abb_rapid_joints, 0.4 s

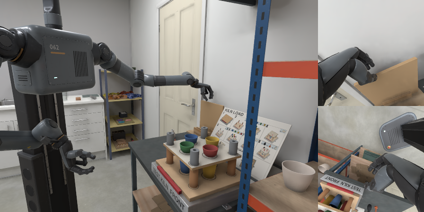R joints 13 51 -107 121 -46 -66 -86, 237 -42 111, 86 47 -21, -18 -12 -98, 38, tips 17 20 123, 26 74 125, 6 74 125, -13 40 66. L joints 13 57 11 57 37 -38 34, 549 788 277, 36 7 -93, -57 -77 -28, 24, tips 17 -27 124, 25 -67 125, 6 -67 125, -13 -40 67. Torso joints 880. Base. Camera 782 -541 498, -42 88 -21, 90 43 0
T_ROB_R: MoveAbsJ [12.6,51.1,-107.1,121.4,-46.0,-66.2,-86.4], vmax, fine, tool0;
T_ROB_R: g_MoveTo 37.6;
T_ROB_R: Set_thumb [16.7,19.8,123.4];
T_ROB_R: Set_index [26.0,73.8,124.9];
T_ROB_R: Set_middle [5.6,73.9,124.5];
T_ROB_R: Set_ring [-13.1,40.4,66.5];
T_ROB_L: MoveAbsJ [12.7,57.1,11.2,56.9,36.7,-37.7,33.6], vmax, fine, tool0;
T_ROB_L: g_MoveTo 24.0;
T_ROB_L: Set_thumb [16.8,-26.7,123.7];
T_ROB_L: Set_index [25.3,-67.1,124.7];
T_ROB_L: Set_middle [5.6,-67.2,124.6];
T_ROB_L: Set_ring [-13.1,-40.3,66.9];
Set_torso [880.4];
Set_base [0.0,0.0,0.0];

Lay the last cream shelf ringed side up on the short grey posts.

T_ROB_R: MoveAbsJ [12.7,51.1,-107.1,121.4,-45.8,-66.2,-86.4], vmax, fine, tool0;
T_ROB_R: g_MoveTo 37.7;
T_ROB_R: Set_thumb [16.7,19.6,123.4];
T_ROB_R: Set_index [26.1,73.8,124.9];
T_ROB_R: Set_ring [-13.3,40.4,66.1];
T_ROB_L: MoveAbsJ [13.6,56.3,10.3,55.3,35.8,-36.8,33.5], vmax, fine, tool0;
T_ROB_L: g_MoveTo 22.6;
T_ROB_L: Set_thumb [16.8,-28.7,123.8];
T_ROB_L: Set_index [25.4,-66.1,124.7];
T_ROB_L: Set_middle [5.6,-66.9,124.7];
T_ROB_L: Set_ring [-13.1,-40.3,67.0];
